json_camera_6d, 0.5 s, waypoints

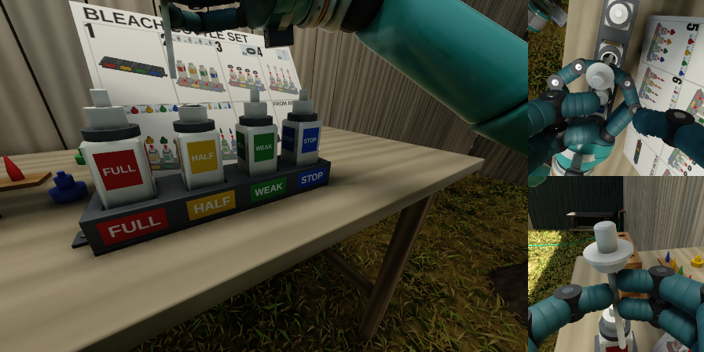R -94 -157 161, -91 28 -30, -40 -40 83, 1, tips 0 -10 129, 12 8 130, -12 8 130. L -88 -246 143, 1 91 41, -63 -31 71, 22, tips 0 20 130, 12 -19 131, -12 -19 131. Base. Head 0 25. Camera 147, 0 -91 -42
{"right": {"position": [-0.094, -0.157, 0.161], "rotation": [-0.113, -0.874, -0.473, -0.397, -0.397, 0.828], "gripper": 0.001, "thumb": [0.000, -0.010, 0.129], "index": [0.012, 0.008, 0.130], "middle": [-0.012, 0.008, 0.130]}, "left": {"position": [-0.088, -0.246, 0.143], "rotation": [-0.773, 0.265, -0.577, -0.635, -0.315, 0.706], "gripper": 0.022, "thumb": [0.000, 0.020, 0.130], "index": [0.012, -0.019, 0.131], "middle": [-0.012, -0.019, 0.131]}, "base": [0.000, 0.000, 0.000], "head": [-0.001, 0.428]}

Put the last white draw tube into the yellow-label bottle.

{"right": {"position": [-0.088, -0.159, 0.166], "rotation": [-0.087, -0.900, -0.427, -0.396, -0.362, 0.844], "gripper": 0.000, "thumb": [0.000, -0.006, 0.127], "index": [0.012, 0.004, 0.128], "middle": [-0.012, 0.005, 0.128]}, "left": {"position": [-0.083, -0.241, 0.136], "rotation": [-0.773, 0.265, -0.577, -0.635, -0.311, 0.707], "gripper": 0.022, "thumb": [0.000, 0.021, 0.130], "index": [0.012, -0.019, 0.131], "middle": [-0.012, -0.019, 0.131]}, "base": [0.000, 0.000, 0.000], "head": [-0.001, 0.429]}
